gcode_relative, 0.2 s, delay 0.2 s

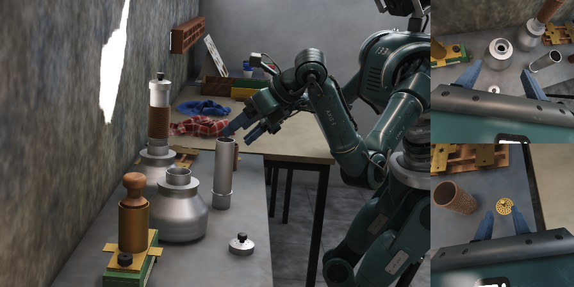R 481 -177 893, 69 10 -72, 13 -99 -1, 36. L 485 494 1107, 66 -27 -70, -39 -92 0, 78. Base. Camera 423 1609 1393, 9 -96 -28, -99 -11 6

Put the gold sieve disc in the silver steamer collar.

T1 G91 G1 X10.2 Y0.0 Z-10.6 A-0.2 B0.1 C0.0 S35.7
